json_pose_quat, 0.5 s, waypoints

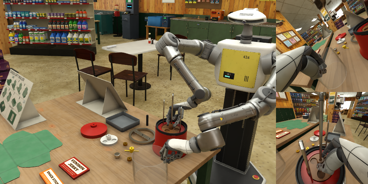R 585 -167 156, 53 -1 -85, -2 -100 0, 8, tips 16 33 134, 17 68 135, 7 47 77, -11 43 69. L 834 -32 135, 12 -34 -93, -32 87 -36, 0, tips 17 -43 133, 26 -57 135, 7 -56 135, -11 -47 60. Base. Camera 1569 411 794, -72 -59 -37, -64 77 0
{"right": {"position": [0.585, -0.167, 0.156], "rotation": [0.001, 0.961, -0.012, 0.277], "gripper": 0.008, "thumb": [0.016, 0.033, 0.134], "index": [0.017, 0.068, 0.135], "middle": [0.007, 0.047, 0.077], "ring": [-0.011, 0.043, 0.069]}, "left": {"position": [0.834, -0.032, 0.135], "rotation": [0.031, -0.172, 0.968, -0.182], "gripper": 0.000, "thumb": [0.017, -0.043, 0.133], "index": [0.026, -0.057, 0.135], "middle": [0.007, -0.056, 0.135], "ring": [-0.011, -0.047, 0.060]}, "base": [0.000, 0.000, 0.000]}

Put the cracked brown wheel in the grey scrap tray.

{"right": {"position": [0.585, -0.166, 0.221], "gripper": 0.000, "thumb": [0.017, 0.051, 0.128], "index": [0.019, 0.050, 0.129], "middle": [0.007, 0.047, 0.072], "ring": [-0.011, 0.044, 0.063]}, "left": {"position": [0.834, -0.032, 0.136], "rotation": [0.032, -0.172, 0.967, -0.185], "thumb": [0.014, -0.081, 0.112], "index": [0.020, -0.036, 0.123], "middle": [0.004, -0.032, 0.118], "ring": [-0.011, -0.046, 0.061]}}
